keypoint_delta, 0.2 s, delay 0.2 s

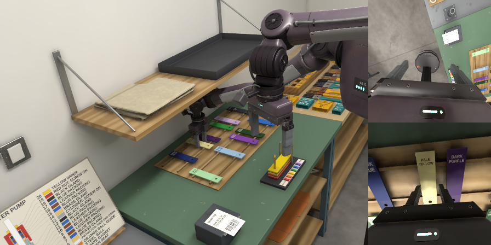R -29 880 1432, 0 100 0, 62 0 79, 47. L 157 464 727, 0 100 0, -45 0 89, 110. Base. Camera 909, -6 47 88, 99 13 0

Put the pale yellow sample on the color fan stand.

R501500499 L500500500 B500500500
